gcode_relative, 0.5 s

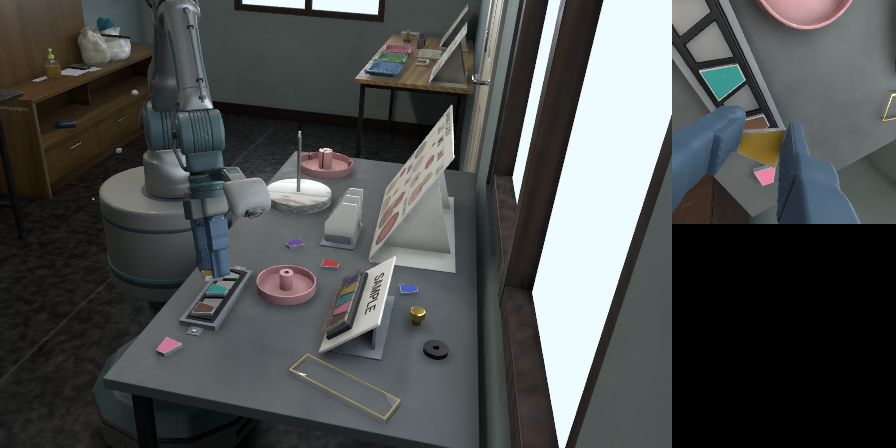R 464 -354 95, 29 -20 -94, 88 -34 34, 33. Base. Camera 1051 -1055 648, -40 80 -45, 88 48 5

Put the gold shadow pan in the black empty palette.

G91 G1 X-21.7 Y38.1 Z-5.4 A2.7 B4.4 C18.4 S23.7
